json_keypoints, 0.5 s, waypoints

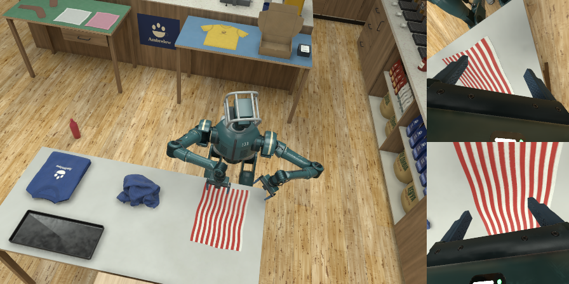R 413 -53 972, 0 0 -100, 0 100 0, 110. L 314 208 904, -4 -40 -91, 63 70 -34, 110. Base. Camera 1494 -4 2618, -66 -6 -75, -18 98 7
{"right": {"points": [413.3, -53.2, 1091.6, 413.4, -118.3, 971.7, 413.4, 11.7, 971.6]}, "left": {"points": [318.8, 256.4, 1013.5, 355.2, 253.3, 882.0, 272.7, 162.7, 925.6]}, "base": [0.0, 0.0, 0.000]}

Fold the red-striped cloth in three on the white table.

{"right": {"points": [413.3, -53.4, 1091.5, 413.4, -118.4, 971.5, 413.4, 11.6, 971.5]}, "left": {"points": [302.3, 157.0, 1012.9, 356.3, 147.1, 887.9, 232.2, 112.3, 904.6]}}
